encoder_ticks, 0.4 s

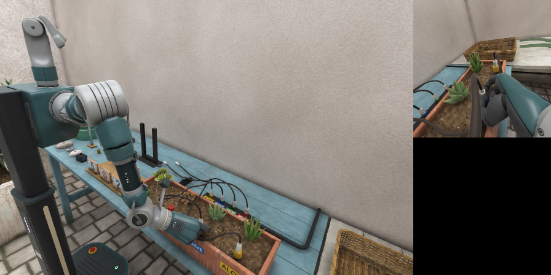R joints 44 120 -131 101 118 48 66, 96 -674 130, 74 -10 -66, -9 -99 4, 0, tips 21 41 103, 19 64 107, 6 45 63, -11 43 56, -22 42 51. Torso joints 745. Base. Camera -376 -915 690, 82 42 -40, 48 -88 6
2550,3418,563,3200,3388,2599,2804,0,21,41,103,19,64,107,6,45,63,-11,43,56,-22,42,51,745,0,0,2048

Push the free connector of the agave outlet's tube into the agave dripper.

2538,3435,582,3212,3372,2572,2820,0,18,36,105,19,58,105,6,44,71,-10,40,62,-21,40,57,744,0,0,2048
